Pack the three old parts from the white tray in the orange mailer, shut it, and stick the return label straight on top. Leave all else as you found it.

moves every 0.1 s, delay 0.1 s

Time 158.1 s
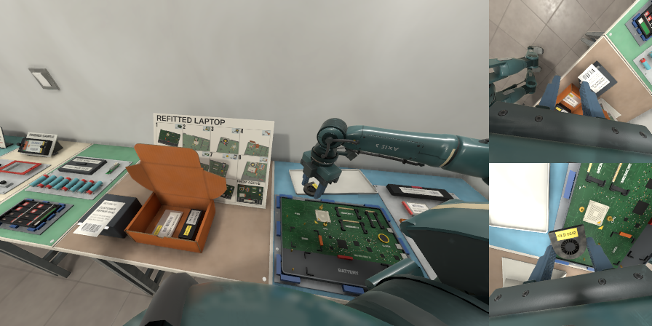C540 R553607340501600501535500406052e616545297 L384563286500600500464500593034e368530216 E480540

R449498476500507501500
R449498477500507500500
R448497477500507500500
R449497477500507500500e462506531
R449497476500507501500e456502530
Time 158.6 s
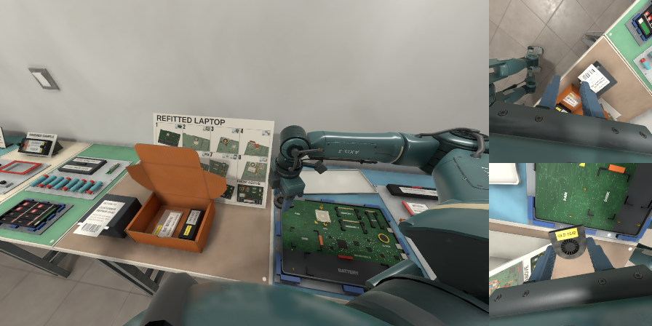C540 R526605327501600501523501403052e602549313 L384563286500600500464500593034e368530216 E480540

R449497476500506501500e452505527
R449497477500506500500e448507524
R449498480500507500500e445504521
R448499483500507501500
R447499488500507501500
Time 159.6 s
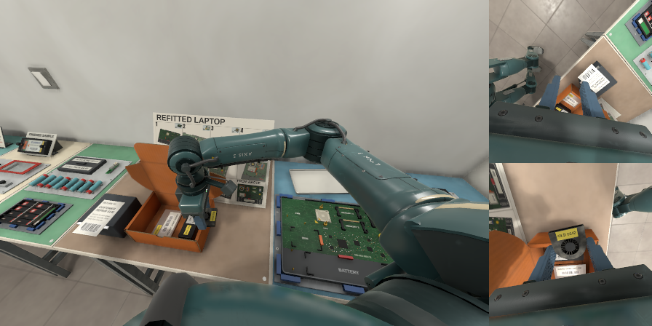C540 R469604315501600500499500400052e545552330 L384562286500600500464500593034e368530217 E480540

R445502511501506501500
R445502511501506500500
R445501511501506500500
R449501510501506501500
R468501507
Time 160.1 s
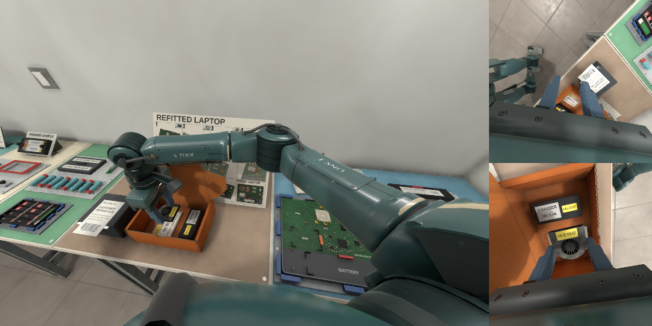C540 R440604319501600500487500401052e517551322 L384562286500600500464500593034e368530217 E480540

R489500504
R500500503
hold
hold
hold
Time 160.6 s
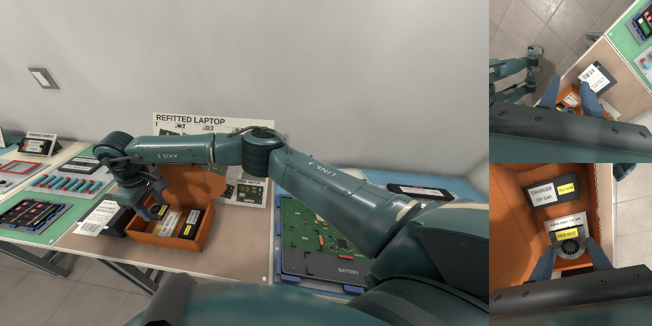C540 R435604321500600501485501401052e510550318 L384562286500600500464500593034e368530217 E480540

R500500501
hold
hold
hold
R490507502
R482516503
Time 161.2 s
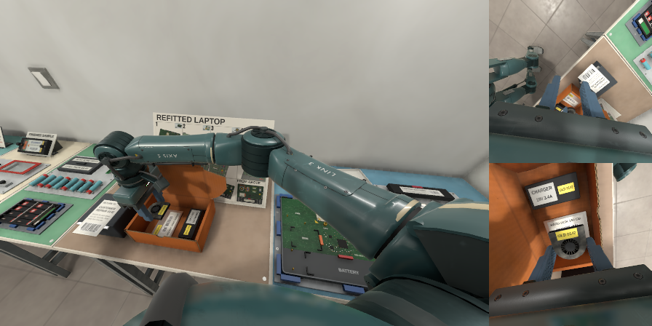C540 R434604321500600500485501401052e509550318 L384562286500600500464500593034e368530217 E480540

R485526501
R493532500
R499535500
R500533500
R500525500
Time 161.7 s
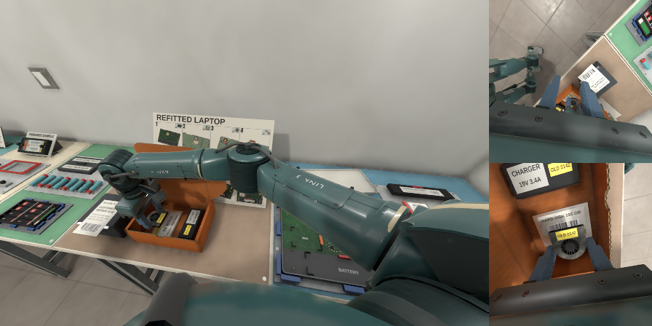C540 R429618322500600500485500401052e503556312 L384562286500600500464500593034e368530217 E480540

R500516500500499500510
R500508500500499500509
R500503500500500500500
hold
hold
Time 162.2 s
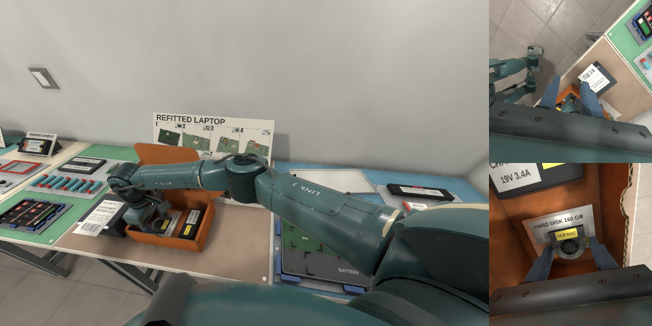C540 R429626322500600500486500401061e502560310 L384562286500600500464500593034e368530217 E480540

hold
hold
hold
R501499500
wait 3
R499480499
R499461499
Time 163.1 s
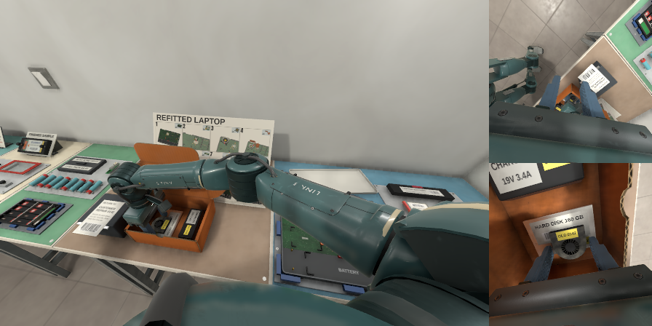C540 R429626322500600500486500401061e503560311 L384562286500600500464500593034e368530217 E480540

R500453499500501500500
R499455496500504500495
R498458490500509500500
R498463485500512500495
R499478489500508500500
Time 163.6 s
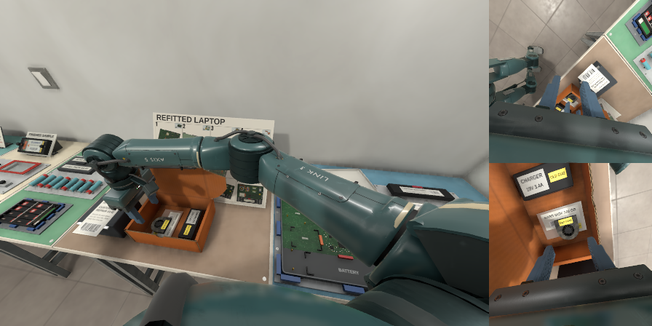C540 R429604320500600501479501402056e504549314 L384562286500600500464500593034e368530217 E480540

R499493496499503500495
hold
R500500500500500500495
hold
R500500501500500500495
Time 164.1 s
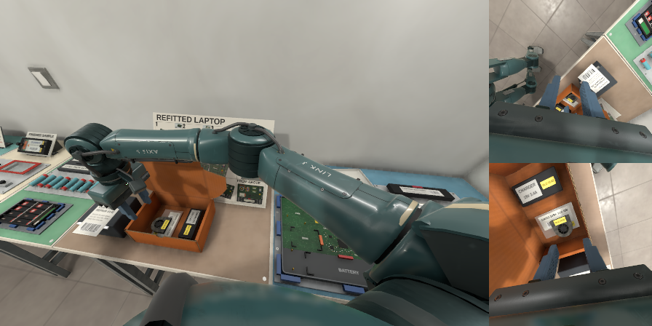C540 R428598317500600500472500404041e503546314 L384562286500600500464500593034e368530217 E480540

R500501501
hold
B499502498
B498505496
B497509492
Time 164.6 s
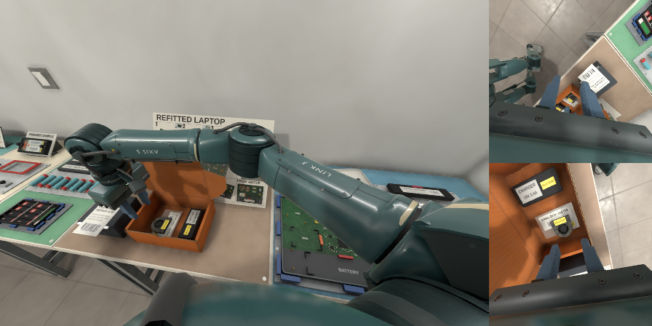C540 R428598317500600500472500404036e503546314 L384562286500600500464500593034e367530216 E480540

R499500500500500499497 B496513489
B495517486
B494521484
B493524481
B492527478
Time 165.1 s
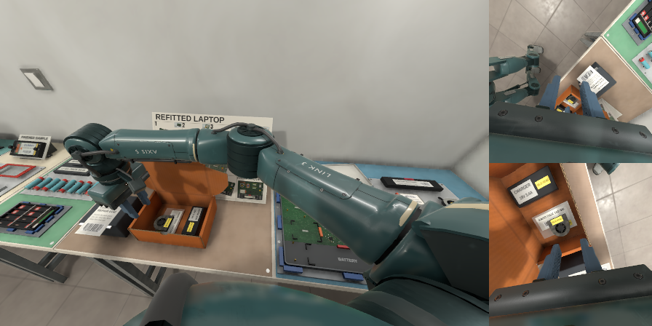C540 R428598317501600500472500404033e503546314 L384562286500600500464500593034e367530217 E480540

B491529475
B491531473
B490534472
R500500500 B490536470
B489538469
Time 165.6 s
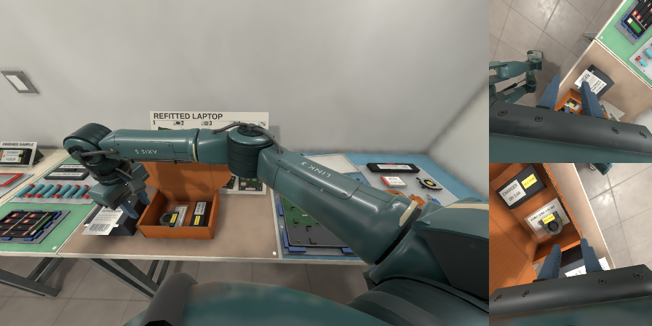C540 R428598317501600500472500404033e503546314 L384562286500600500464500593034e367530216 E480540

B489538468
B489539468
B489540467
R500500500 B488540467
B488539467
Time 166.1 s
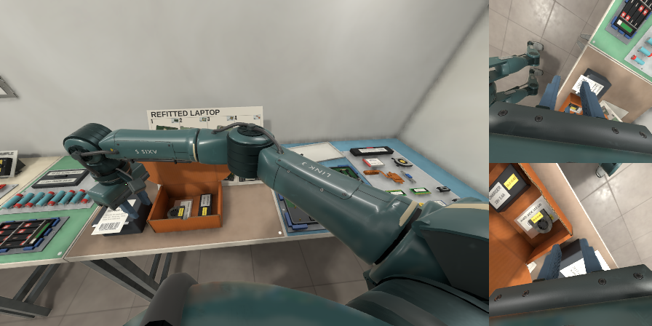C540 R428598317501600500472500404033e503546314 L384562286500600500464500593034e367530217 E480540

B489538468
B490537469
B490536470
B490534472
B490532474
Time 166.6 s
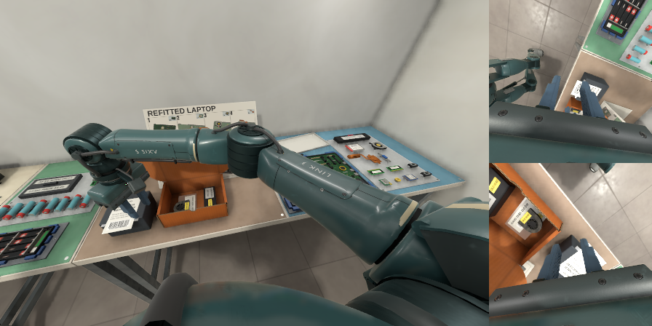C540 R428598317501600500472500404033e503546314 L384562286500600500464500593034e368530217 E480540

B491529476
B492526478
B493523481
B494520484
B495516486
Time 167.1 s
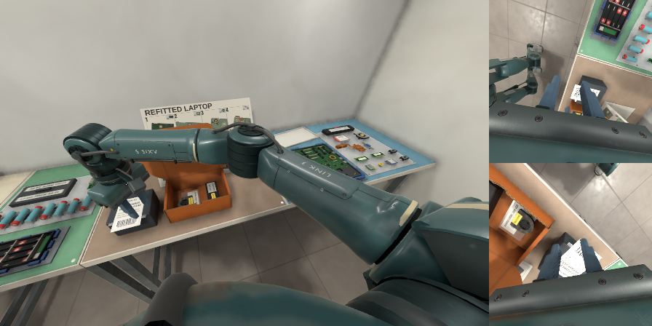C540 R428598317501600500472500404033e503546314 L384562286500600500464500593034e368530217 E480540

B496512489
B497509492
B499505496
hold
hold
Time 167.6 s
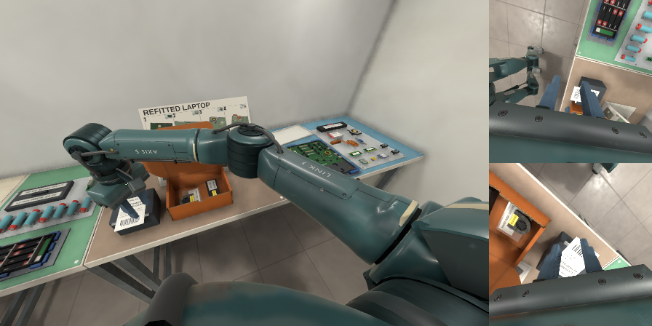C540 R428598317501600500472500404033e503546314 L384562286500600501464500593034e368530217 E480540

hold
hold
hold
hold
R516496509501499507500 L505506511503499494500
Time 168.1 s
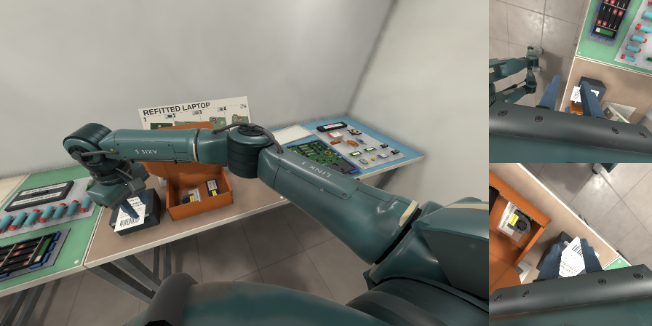C540 R428598317501600500472500404033e503546314 L384562286500600500464500593034e368530217 E480540

R531491517502498513500 L510513522507497488500
R541489523502497517500 L513516529509497485500
R543488522502497518500 L513516529510497484500
R544487522502497519500 L512517529510496483500
R545487522502497518500 L513517530510496483500
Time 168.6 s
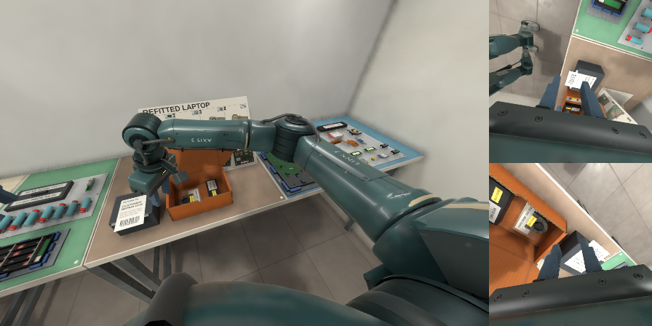C540 R444594325478597503476498403033e530548328 L389568297520597512460497592034e367532218 E480540

R545487522502497518500 L514516531510497483500
R544487522502497518500 L513515530510497484500
R544486523502496518500 L512515529510496484500
R545485523502496518500 L512515529510496483500
R544486523502497519500 L512515530510496483500
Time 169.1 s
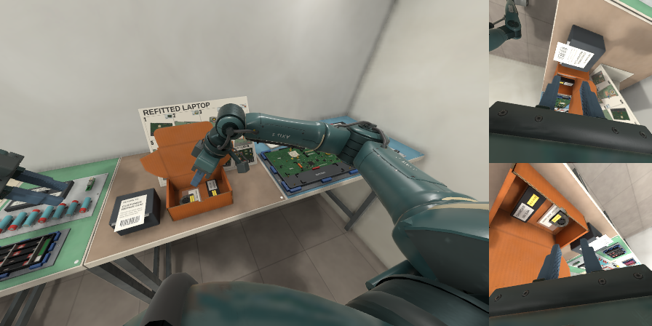C540 R467586337446584505483495402033e571554328 L395577313547583531452494588034e367538222 E480540

R542488523502497519500 L512515530510496483500
R537493525502497518500 L511514530510496483500e502514513
R532497527502497518500 L511514529510497484500e503515515
R525503529503497518500 L511515529510496484500
R518509531503498519500 L511514529510496483500
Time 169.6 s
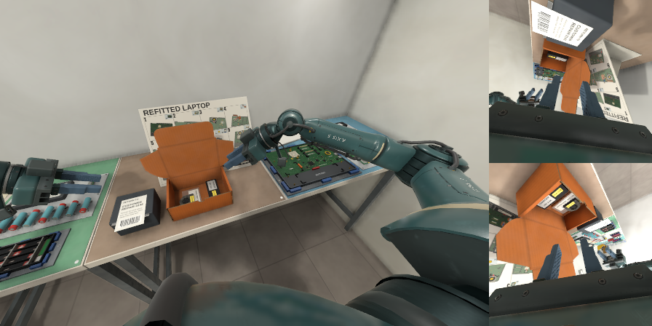C540 R490581351418558504491495401033e601560311 L402586330568555549444495583034e368548230 E480540

R512514533503498519500 L510514529510496483500
R508518534502498519500 L510514529510496483500
R505520534502497519500 L510513529510496483500
R504521534503497519500 L509513529510496484500
R505520535503498518500 L506509520507498489500
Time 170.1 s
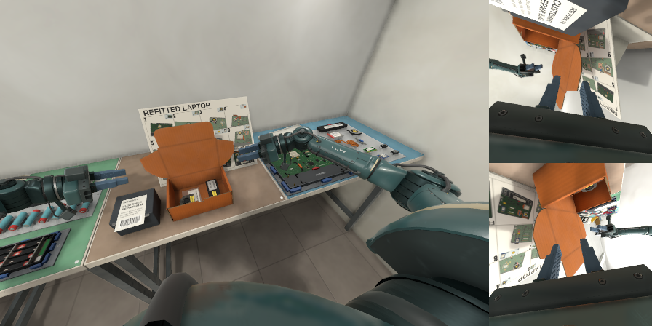C540 R495588367404529503496497400033e597573309 L407592344576526560438498578034e373562239 E480540

R505520535503498518500 L503504508503499495500
R504514524502499513500
R501507510501500506500
hold
hold
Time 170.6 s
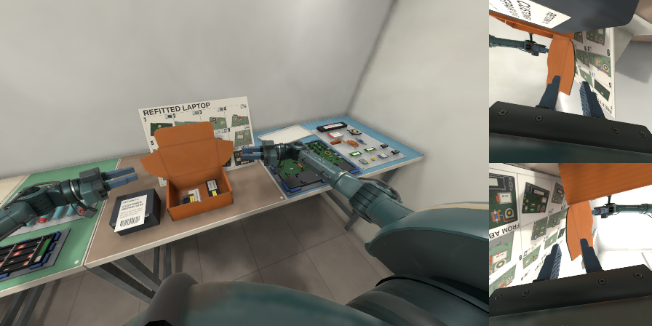C540 R498596381400503500500500400033e580585312 L409595350576514563436500577034e377568243 E480540

R488499501 L508502508
R476498500 L516505516
R472497500 L520506519500499500500
R475498499500503499487 L519505516500497500486
R483499497500509500500 L514503508500491500500
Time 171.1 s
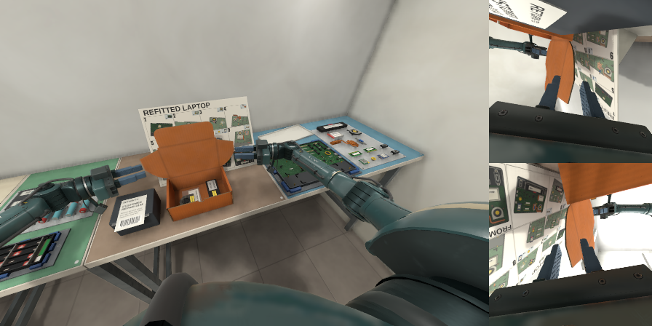C540 R490595381400503500500500400033e576585313 L414596355576514564436500577034e380570248 E480540

R492500493500515500500 L510501500500485500500
R498500491500518500500 L506500494500482500500
R499499490500518500500 L507499493500482500500
R499500491500518500500 L506500494500481500500
R498500491501519500492 L507500495500481500492
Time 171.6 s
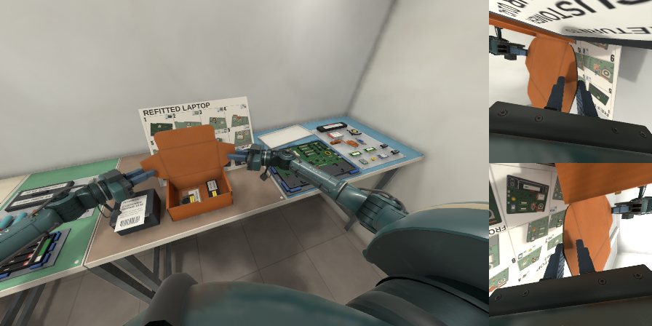C540 R485595378403504526474500403021e585590305 L420597355557514581418500558021e377573239 E480540

R497500491501519500500 L508500495500481499500
R495499491500518500500 L510500495500482499500
R495499492500518500500 L508500497500482500500e511523494
R496498492499518500497 L508500498499482500496
R497499493497516497500 L508500498496483500500
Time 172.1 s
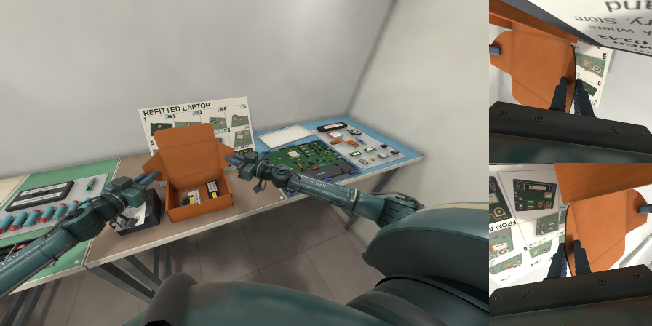C540 R484595374418504557443500418013e593585303 L423597353526514595404500527013e379580232 E480540

R498500496494515494497 L505500499493485500500
R497501497491513492500 L505500499490487500500
R498500498489512491503 L504501499488488500500
R498500498488512490500 L505501499487489500500
R497500496488511490500 L505501499487489500500
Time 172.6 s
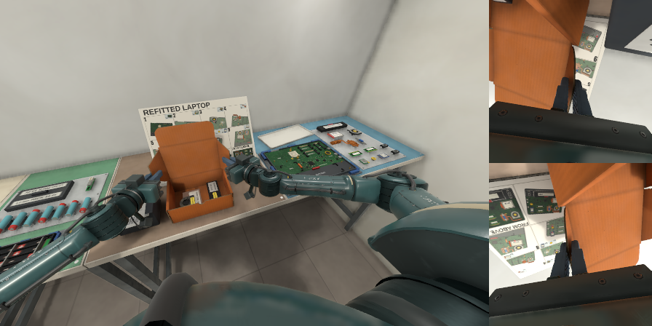C540 R482595371437520575423498436008e590575313 L427597352501528596400501500009e382582238 E480540

R496500495488510490500 L505500499486489499500
R496500496487511491500 L506500499486489498500
R495499497486511492500 L507500500487490497500
R494499497486511493500 L506500501487490497500
R494498497486511494500 L506499502487489497500
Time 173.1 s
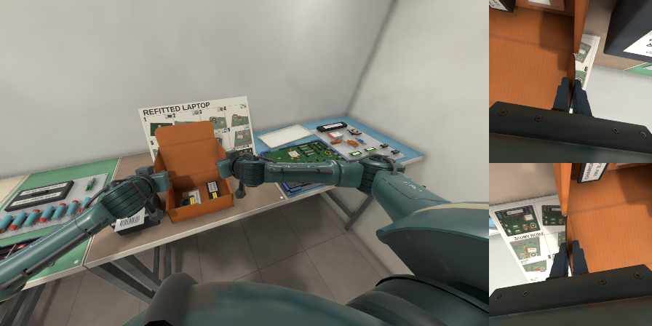C540 R481595369458547577412499453008e579570321 L429597351483551584402501480008e387580251 E480540

R495498497486510494500 L507499502487489496500
R495499497486510494500 L507499501487489496500
R495499497487510495500 L507499500488490496500
R496499498492507497500 L505499500493494498500
R498499499497503499500
